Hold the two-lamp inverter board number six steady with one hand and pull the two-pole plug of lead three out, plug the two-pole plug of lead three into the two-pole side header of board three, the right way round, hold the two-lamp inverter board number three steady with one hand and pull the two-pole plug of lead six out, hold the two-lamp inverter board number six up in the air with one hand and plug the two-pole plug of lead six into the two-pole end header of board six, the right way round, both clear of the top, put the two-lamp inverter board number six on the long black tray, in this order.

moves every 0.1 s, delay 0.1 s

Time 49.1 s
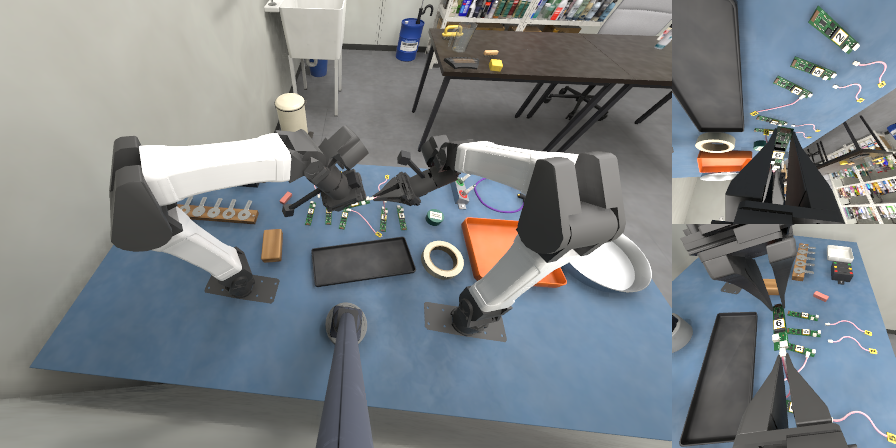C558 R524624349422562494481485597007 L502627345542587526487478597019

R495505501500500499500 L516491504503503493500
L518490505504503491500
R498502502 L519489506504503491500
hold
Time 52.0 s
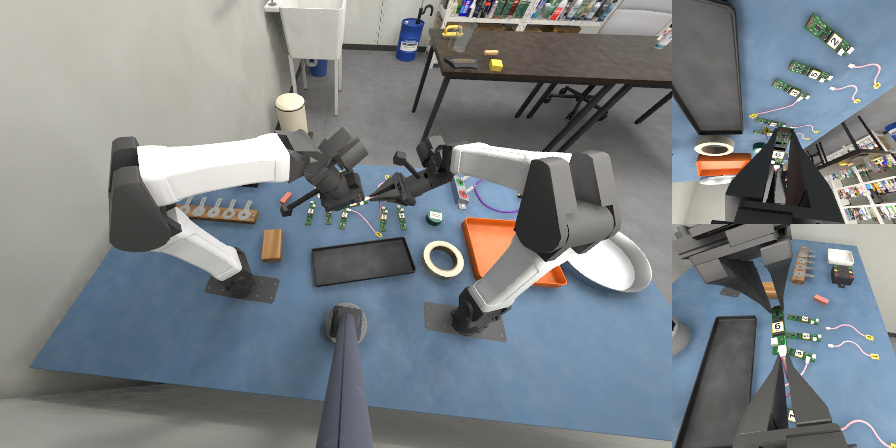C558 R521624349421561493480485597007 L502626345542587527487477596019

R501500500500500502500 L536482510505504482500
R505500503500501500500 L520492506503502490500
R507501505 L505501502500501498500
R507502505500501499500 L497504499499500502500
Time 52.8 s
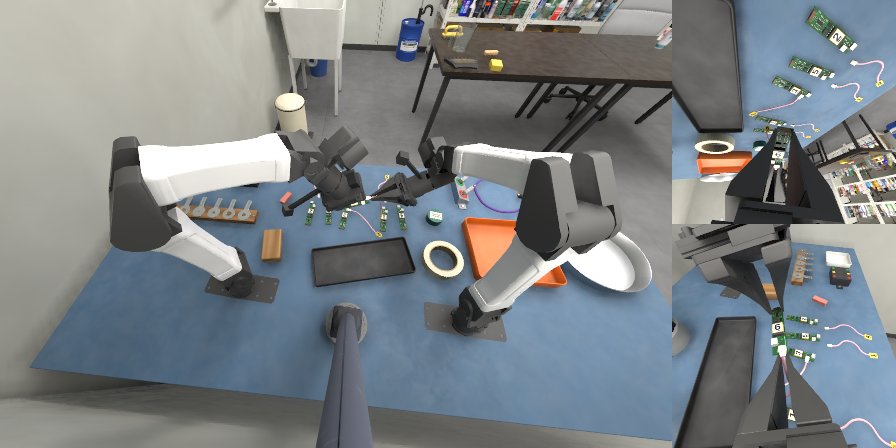C558 R523624350420559495483485597007 L502626345542587527487477596019

R500502500
L505499499500501498500
hold
hold
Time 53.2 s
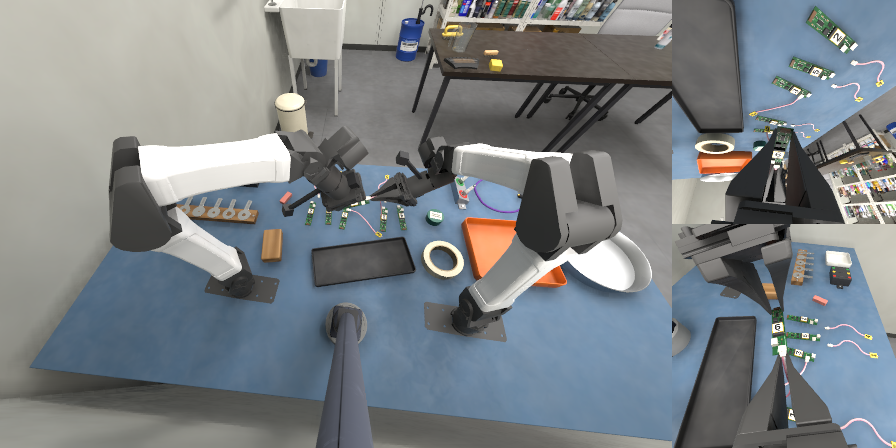C558 R523624350420559495482485597007 L502626345542587526487477596019

R501502501501500499523
hold
hold
L503499500
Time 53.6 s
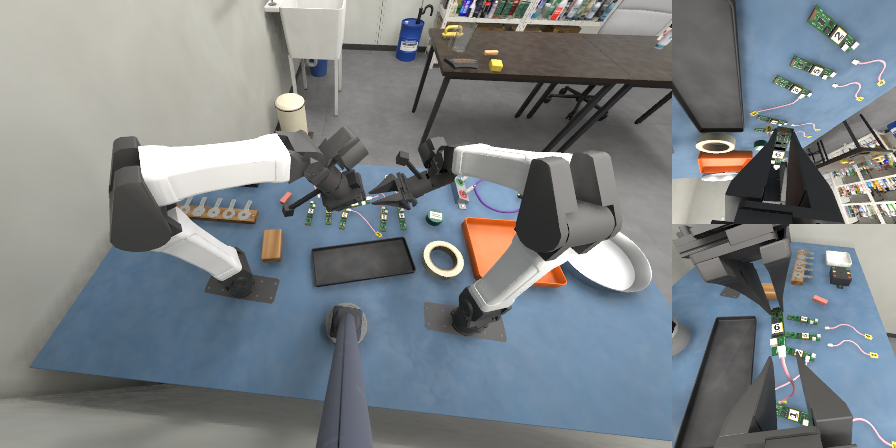C558 R523624350420559495482485597030 L502626345542587526488477596019

R501501501
R502494500
R504487499
R505477498501499500500
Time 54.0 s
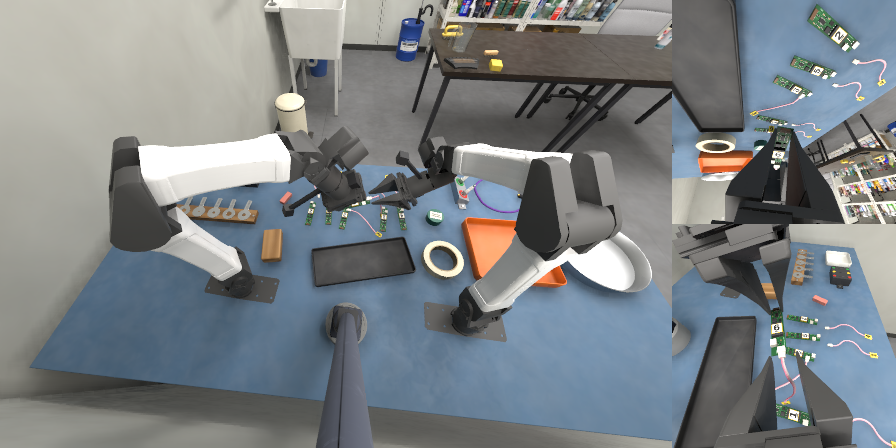C558 R523624350420559495483485597030 L502626345542587526488477597019

R507472498 L503499498
R513474500499502500500 L502501489497500502500
R519479504498505501500 L502502475494500505500
R525486507497507501500 L505504456488500508500
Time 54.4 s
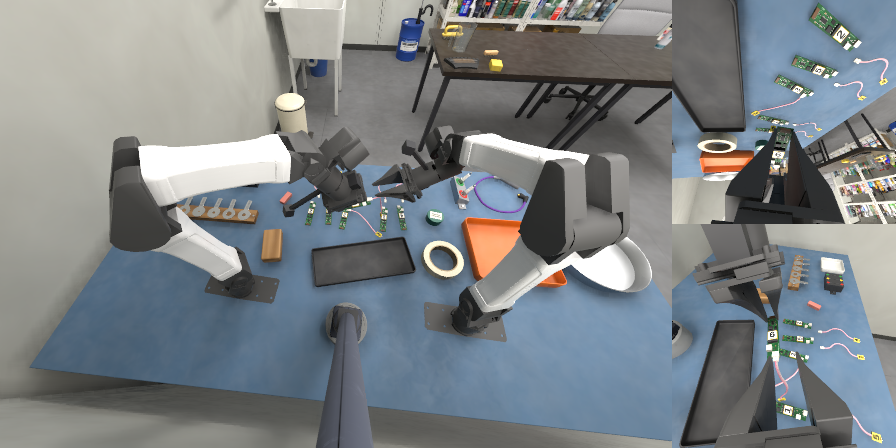C558 R525616351420559498484482597030 L503626344543587525489477597019

R528491510498509501500 L505506438484500511500
R529493512499509501500 L505509427481500513500
R529495513499510501500 L502514425480499514500
R529496515499510501500 L494528439483497511500
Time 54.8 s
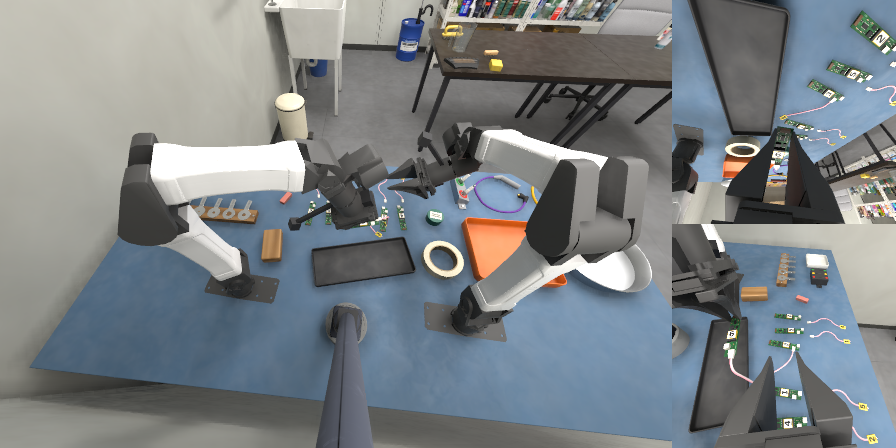C558 R534614355420560504494484598030 L507627328536592513495488599019

R529497516499510501500 L485542458
R527498517499510501500 L476550477493496504500
R524499516500509501500 L476548491497498500500
R519499513500507501500 L485537498
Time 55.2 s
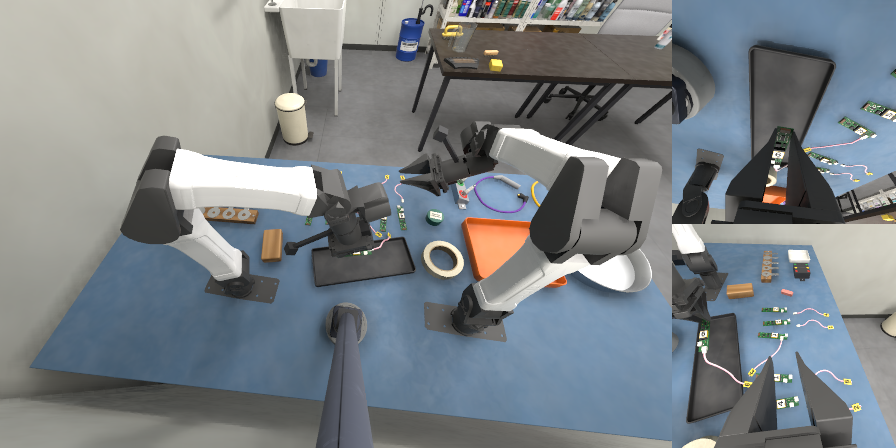C558 R543614360421560513504484599030 L500640315524597502494499600019

R514499510500505501500 L494526501
L502514501
R503499504500502501500
hold
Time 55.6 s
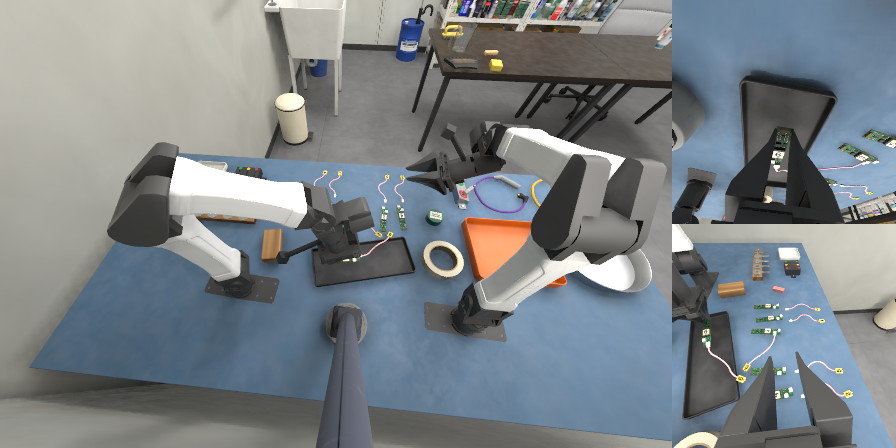C558 R547614363422560517510485598030 L496648314525597502493500600019

L506500501
hold
hold
hold
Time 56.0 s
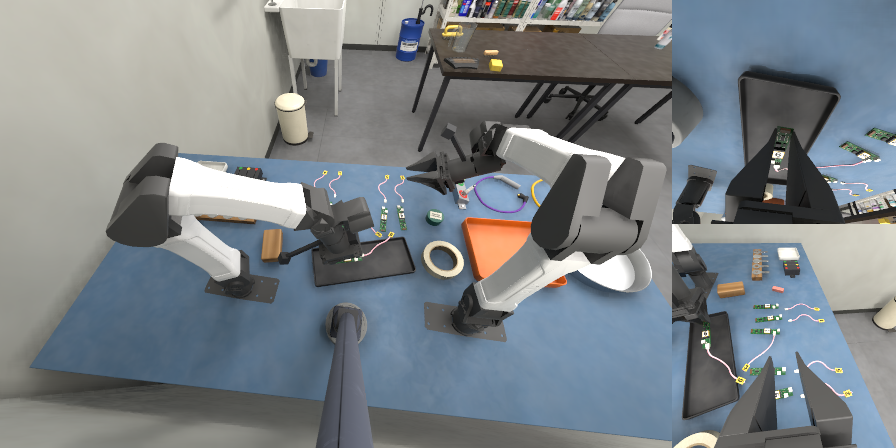C558 R547614363422560517510485598030 L497648315527596502493499600019

L499506500500501498500
L497513500500501497500
L496518500
L499518500
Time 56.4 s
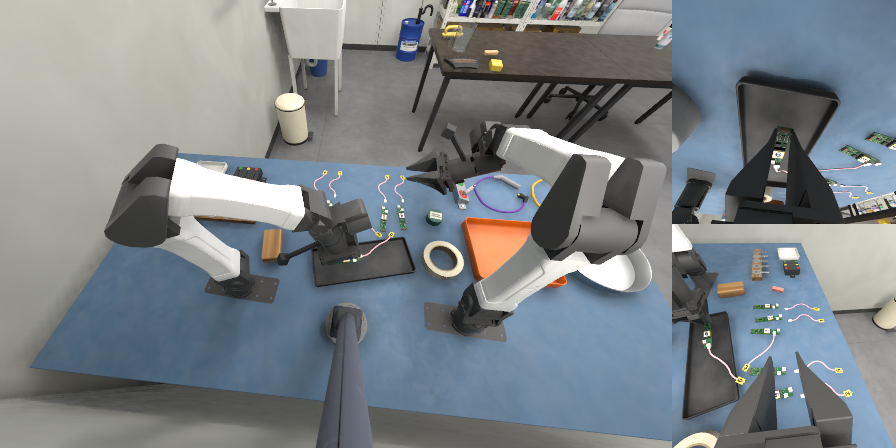C558 R547614363422560517510485598030 L495651314527596502493500600019

L504515501
L507510501500502497521
hold
L506503501
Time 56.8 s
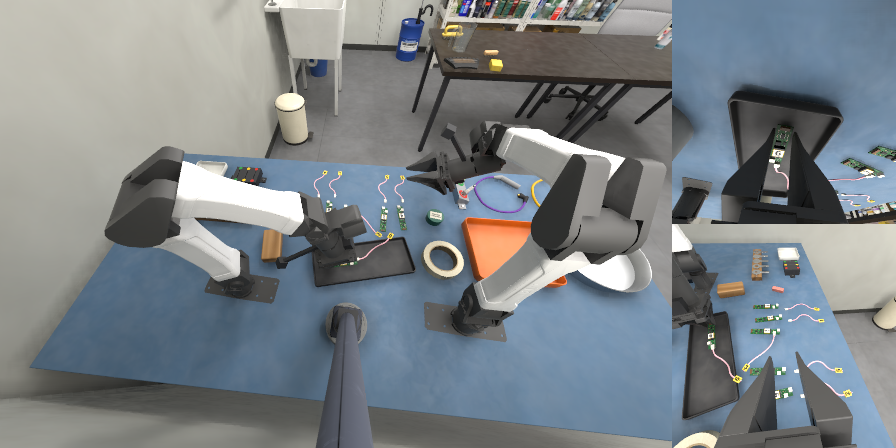C558 R547614363422560517510485598030 L494655314528596502493500600034

L504502500500501498500
hold
hold
hold
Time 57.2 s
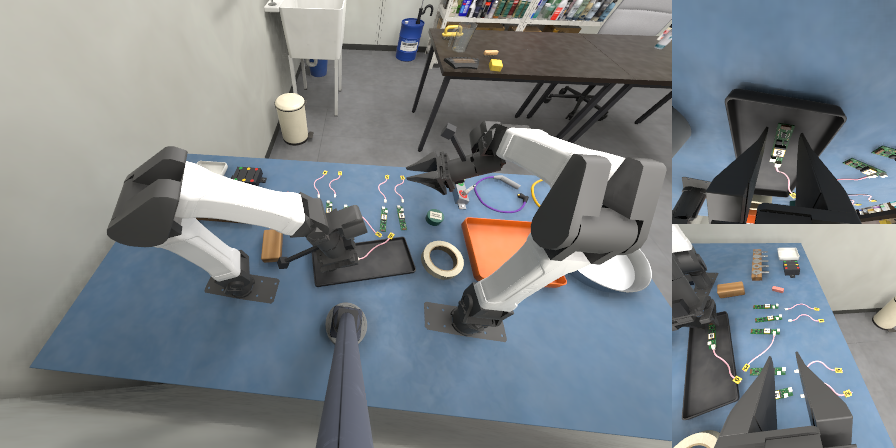C558 R547614363422560517510485598030 L495656315529596502493500600040

L502500500
hold
L502498500500501499520
L502487501
L502472503500500499500
L499450507500498499500
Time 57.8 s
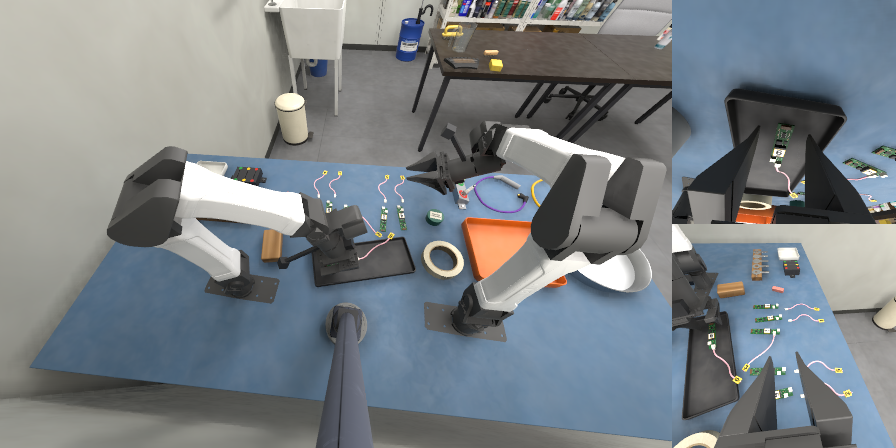C558 R547614363422560517510485598030 L495655315529596503493499600060

L493435511499495501500
L484432517499491503500
L477439520498489506500
L473457518497489508500
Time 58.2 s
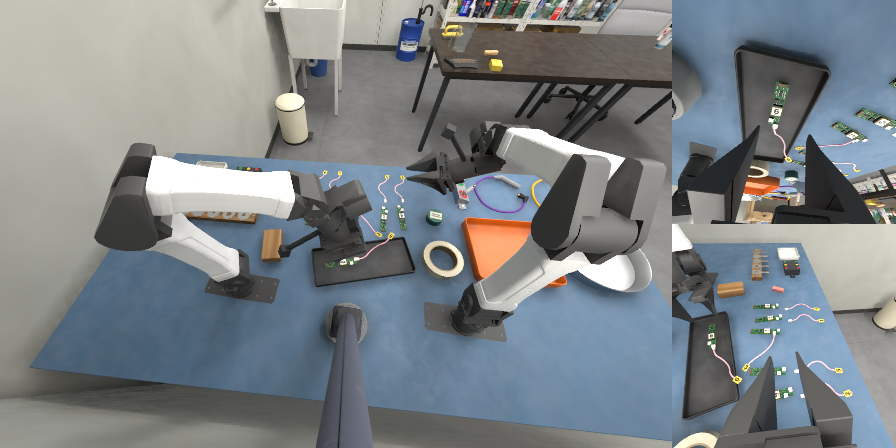C558 R547614363422560517510485598030 L499638319536593506488498599060

L473474514496490508500
L478488507
hold
L491499498498499504500
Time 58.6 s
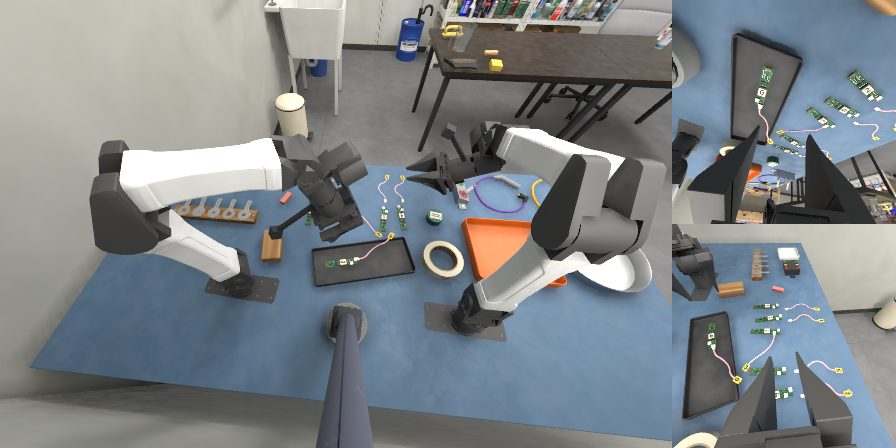C558 R547614363422560517510485598030 L494626326532594509477499597060

hold
hold
hold
hold
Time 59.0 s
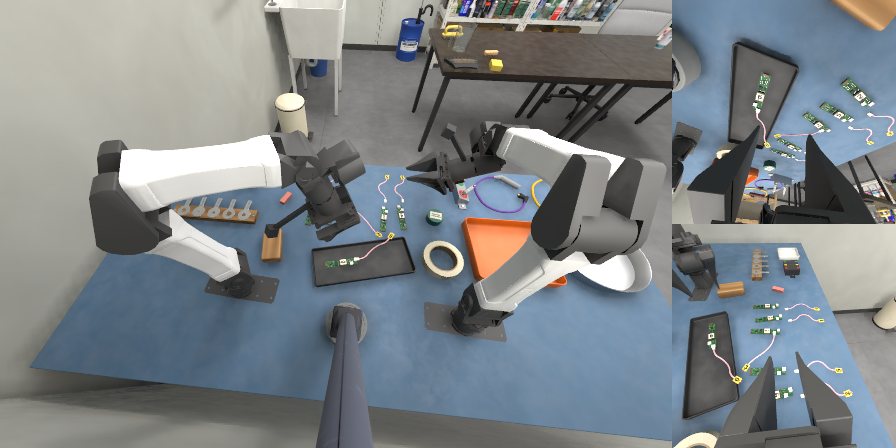C558 R547614363422560517510485598030 L492626325529595508476499597060

hold
hold
hold
hold
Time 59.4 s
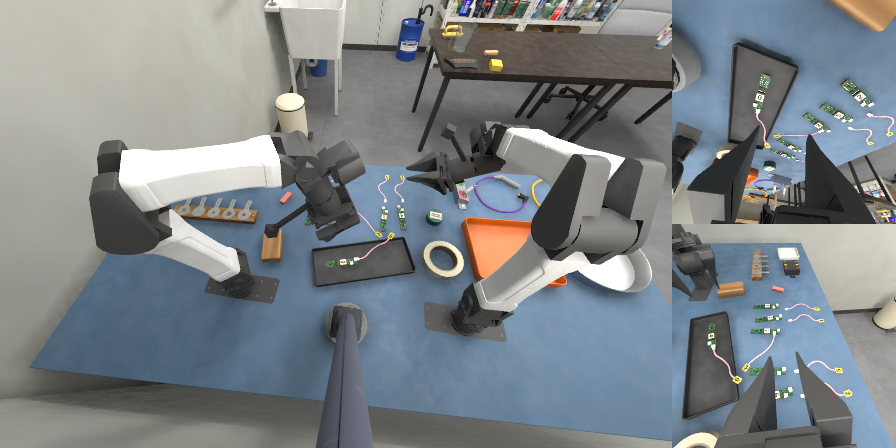C558 R547614363422560517510485598030 L492626325529595508476499597060

hold
hold
hold
hold
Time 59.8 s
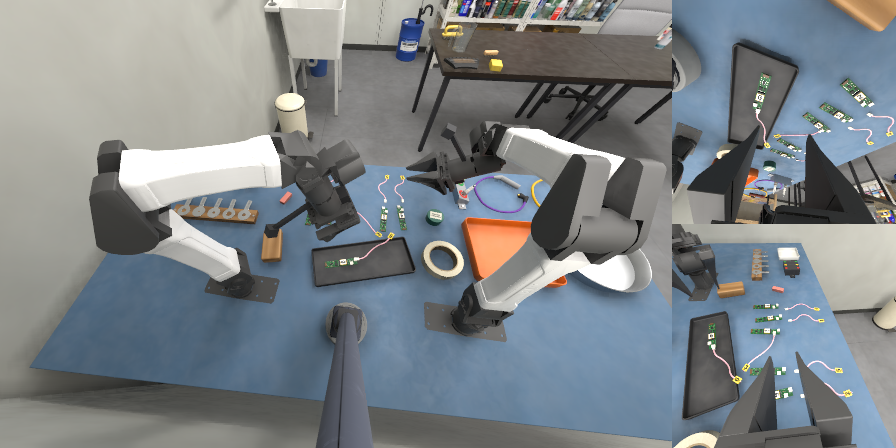C558 R547614363422560517510485598030 L492626325529595508476499597060

done
